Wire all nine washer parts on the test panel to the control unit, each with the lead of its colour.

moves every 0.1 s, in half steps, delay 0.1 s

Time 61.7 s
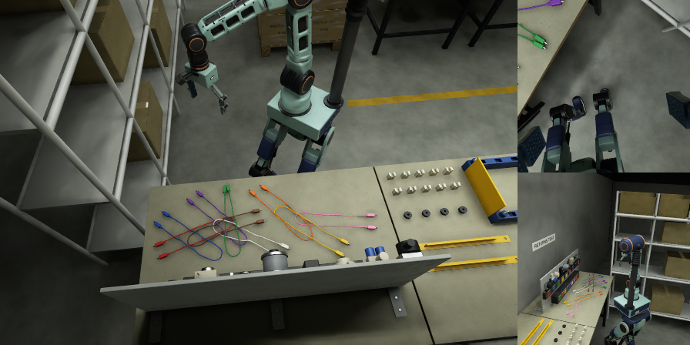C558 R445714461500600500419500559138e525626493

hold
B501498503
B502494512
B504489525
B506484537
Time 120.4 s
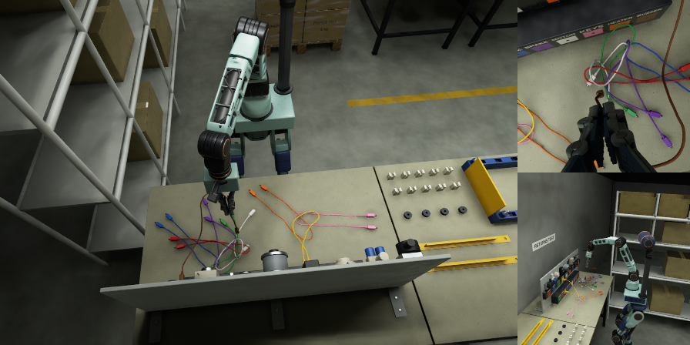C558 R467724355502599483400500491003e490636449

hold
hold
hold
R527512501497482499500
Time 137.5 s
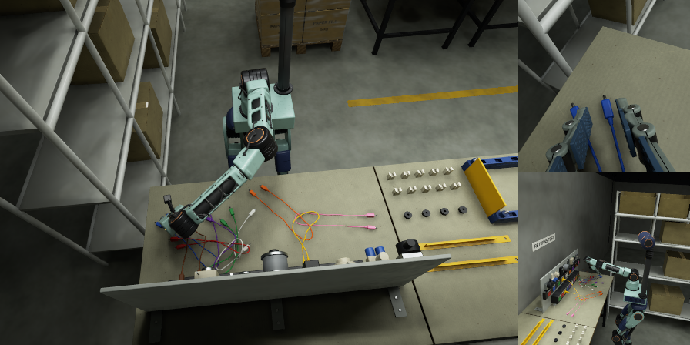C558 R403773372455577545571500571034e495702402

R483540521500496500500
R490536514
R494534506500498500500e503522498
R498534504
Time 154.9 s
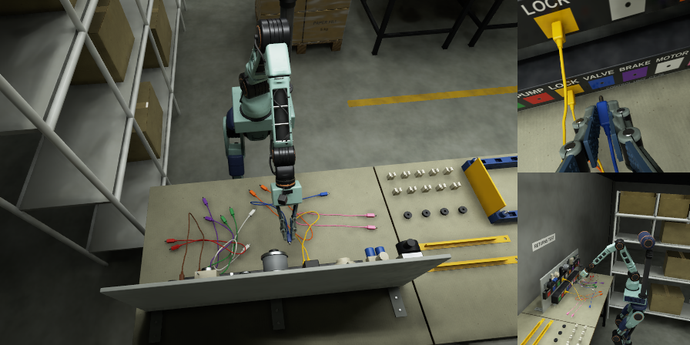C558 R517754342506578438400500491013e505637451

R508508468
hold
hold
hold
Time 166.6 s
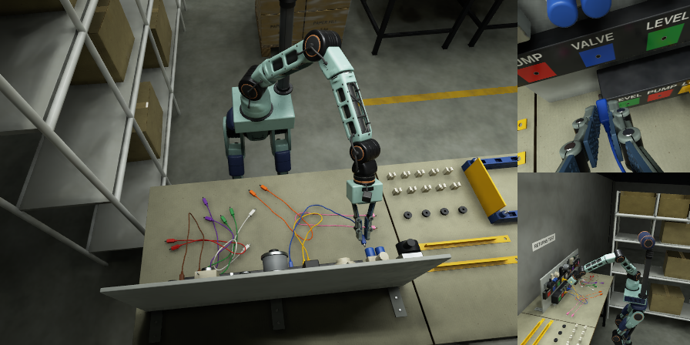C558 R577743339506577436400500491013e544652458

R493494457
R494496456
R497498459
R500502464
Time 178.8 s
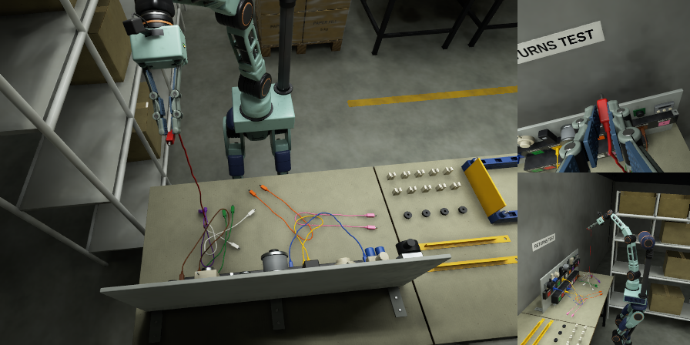C558 R449618352507560421400500491013e478629470

hold
hold
hold
hold
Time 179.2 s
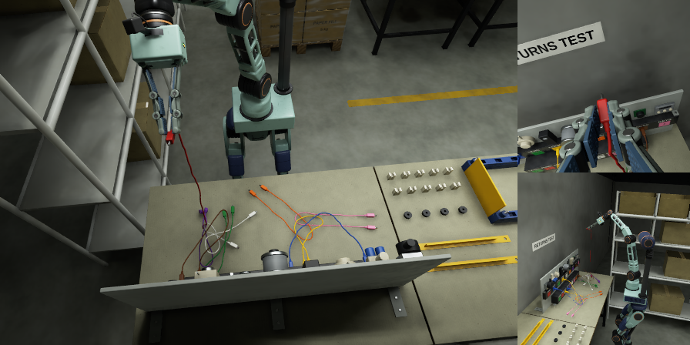C558 R449618352507560420400500491013e478629470

hold
hold
R477508498
R454516499
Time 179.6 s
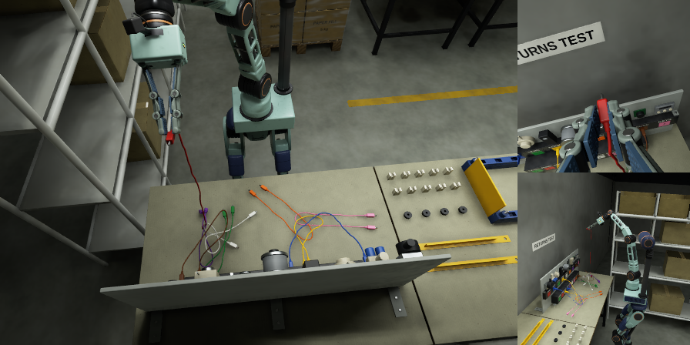C558 R449618352507560420400500491013e478629470

R441524498
R444528499
R450534500
R452540501500502500500
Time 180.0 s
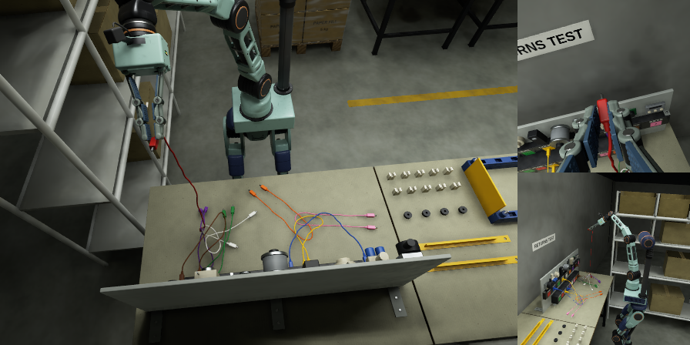C558 R438623352508560420400500491013e474630468

R457546500
R462552501
R467556501
R469560501
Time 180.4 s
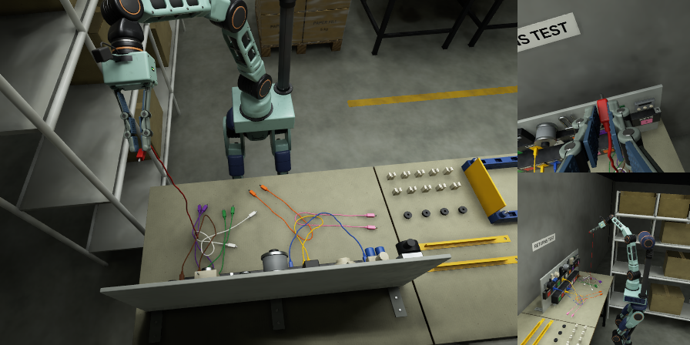C558 R429634352507560420400500491013e473630470

R471558500
R477550501
R487530502
hold
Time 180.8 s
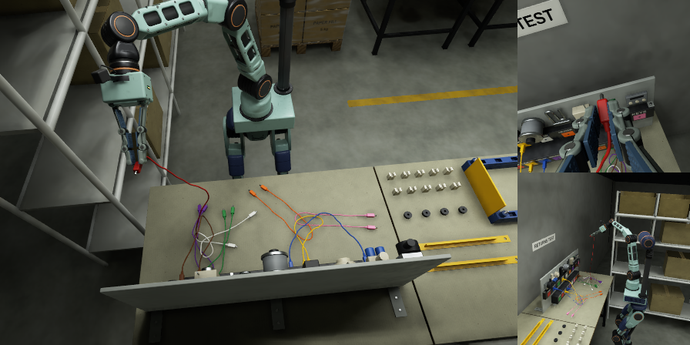C558 R422646352507560420400500491013e473630472

hold
hold
R502486499
R503472498
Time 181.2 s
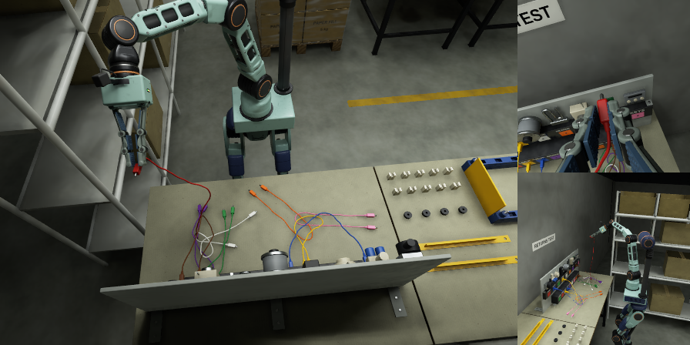C558 R422647352507560420400500491013e473630472

R503464498
R502466496
R502466496
R503466498
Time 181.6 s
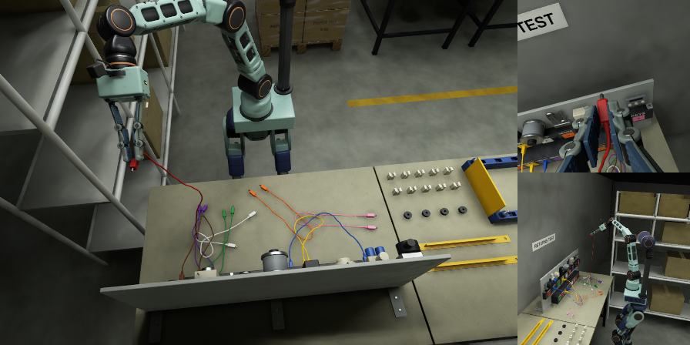C558 R422640352507560421400500491013e471630469

R503466498
R503466498e481508489
R503466498
R502466499
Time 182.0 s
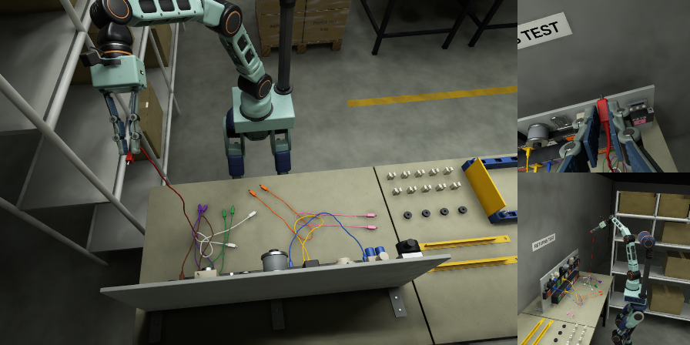C558 R423633351507560421400500491013e468632466

R503466498
R502466496
R502464496
R502466496
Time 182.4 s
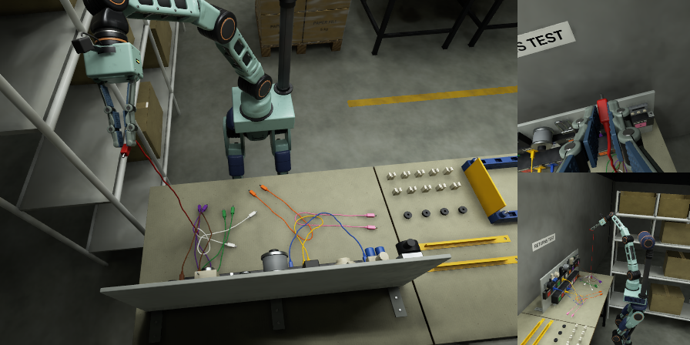C558 R424625351507560420400500492013e464635461

R503464498
R503474501e453550437
Re474532464
R500498500
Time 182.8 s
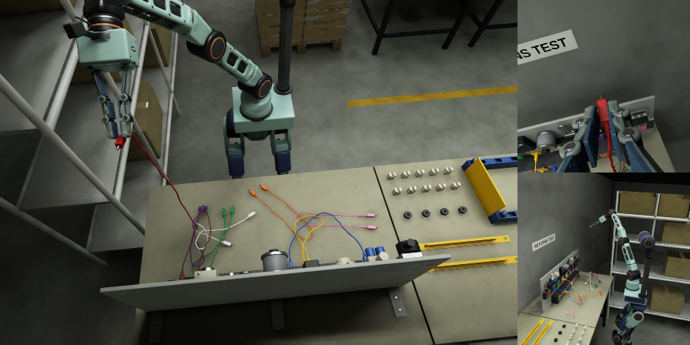C558 R424618350507560420400500492013e455643450

hold
hold
hold
hold
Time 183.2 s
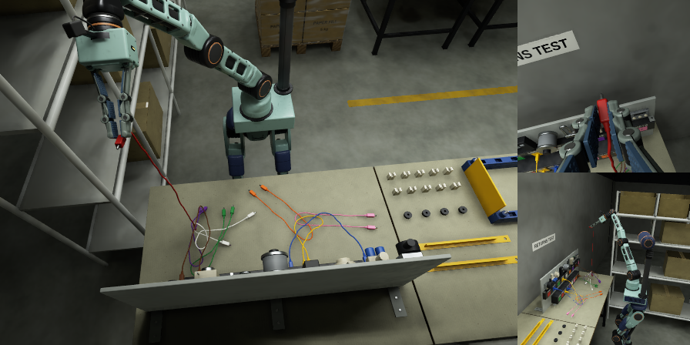C558 R424618350507560420400500492013e454645448

hold
hold
R500494500497498499500e522474533
R504492502492498498500e545446568
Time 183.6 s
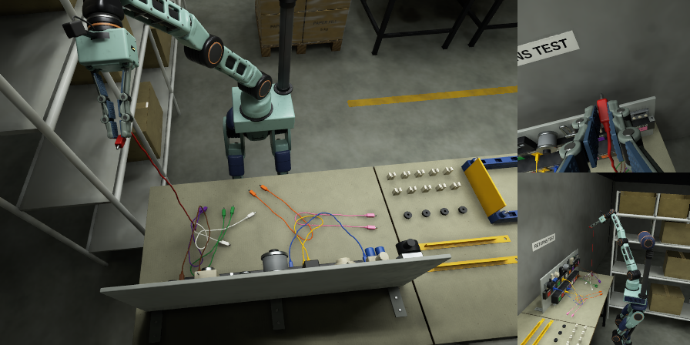C558 R424618350507560420400500491013e454645448

R509486506483500499500e560438590
R511486505476502499500e563446595
R513484506467502498500
R514482507461500495500
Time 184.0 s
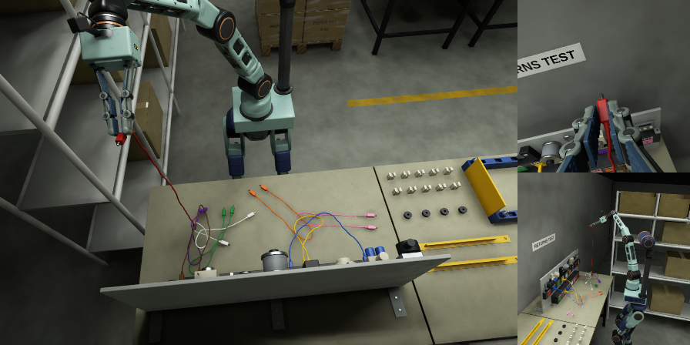C558 R426616351508550414400500491013e465633465

R518478509456500496500
R513492508459502496500
R498576504474502498500
R480666499
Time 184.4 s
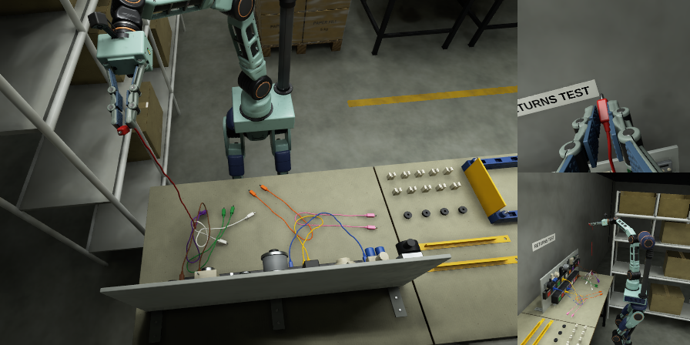C558 R429613352509521403400500491013e479627481

R475660495
R488508496
R500364500
R508350509
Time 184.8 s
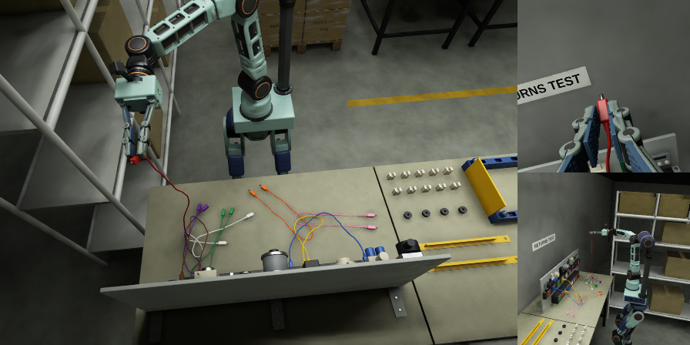C558 R425634351509515402400501491013e481627483

R515488512
R522616512
R527662516
R520560516
